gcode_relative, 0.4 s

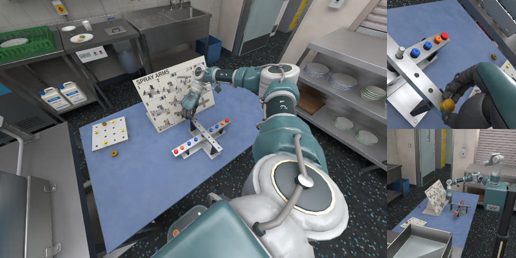R 508 -307 113, 0 1 -100, -27 96 0, 14, tips 12 32 124, 25 60 125, 7 62 125, -10 42 56, -22 41 51. Base. Head -35 54. Camera 114 -47 652, 48 -33 -82, -57 -82 0

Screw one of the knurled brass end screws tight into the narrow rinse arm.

G91 G1 X-0.8 Y-0.2 Z0.0 A0.0 B0.2 C-31.8 S0.0
M100 (thumb) 1.5 -0.1 0.1
